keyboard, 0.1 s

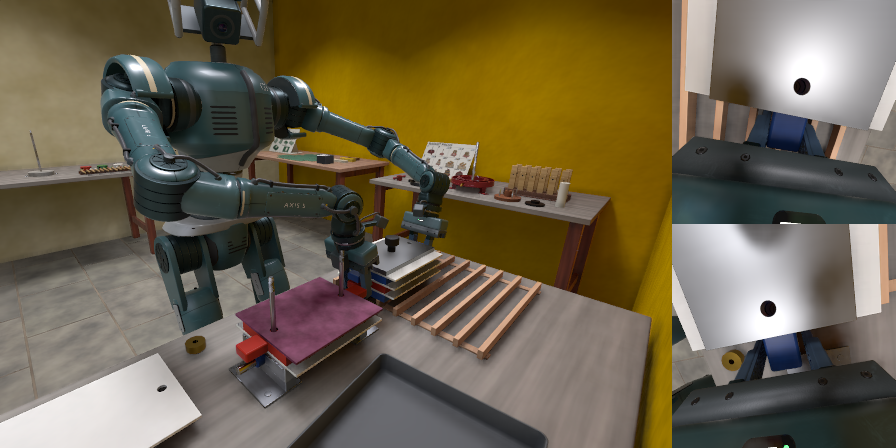R 52 362 652, 17 97 19, 70 2 -71, 48. L 223 367 819, -19 96 -19, -70 0 71, 32. Base. Camera 406, 0 31 95, 100 -2 0

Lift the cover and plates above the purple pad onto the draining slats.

R> a4 r15 s4 L> x32
